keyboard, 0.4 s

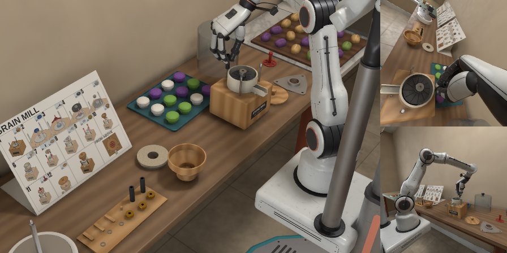R 149 1056 1699, 1 100 -2, -91 0 -42, 5, tips 22 51 176, 34 77 178, 8 77 178, -14 61 80, -31 59 72. Base. Camera 1275, 1 63 78, 100 -1 0

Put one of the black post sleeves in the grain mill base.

> f20 x5 thumb 0 2 -1 middle 0 -1 -1
